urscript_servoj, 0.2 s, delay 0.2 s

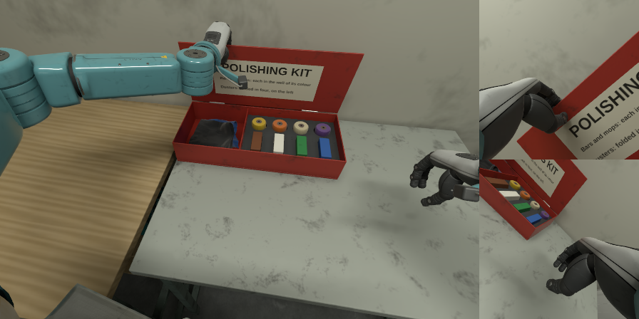R joints 72 58 -69 114 53 -66 43, 523 -234 952, 0 0 -100, 97 25 0, 28, tips 15 25 124, 21 68 125, 4 68 125. L joints 92 45 -94 94 -2 -61 96, 711 273 1079, 71 15 -68, -67 -14 -73, 5, tips 16 -40 120, 21 -59 123, 4 -62 123. Torso joints 303. Base. Head 20 49. Camera 143 27 1356, 62 23 -75, 34 -94 0
servoj([1.2591, 1.0078, -1.2118, 1.9871, 0.9259, -1.1490, 0.7572]) # right
rq_move(181) # right
set_thumb([0.015, 0.025, 0.124]) # right
set_index([0.021, 0.068, 0.125]) # right
set_middle([0.004, 0.068, 0.125]) # right
servoj([1.6041, 0.7869, -1.6474, 1.6426, -0.0314, -1.0658, 1.6674]) # left
rq_move(241) # left
set_thumb([0.016, -0.040, 0.120]) # left
set_index([0.021, -0.059, 0.123]) # left
set_middle([0.004, -0.062, 0.123]) # left
set_torso([0.303])
set_base([0.000, 0.000, 0.0000])
set_head([0.3496, 0.8503])

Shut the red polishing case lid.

servoj([1.5948, 0.8107, -1.6418, 1.7057, -0.0390, -1.1058, 1.6657]) # left
rq_move(255) # left
set_thumb([0.016, -0.048, 0.118]) # left
set_index([0.020, -0.052, 0.122]) # left
set_middle([0.004, -0.057, 0.123]) # left
set_base([0.000, 0.000, 0.0002])
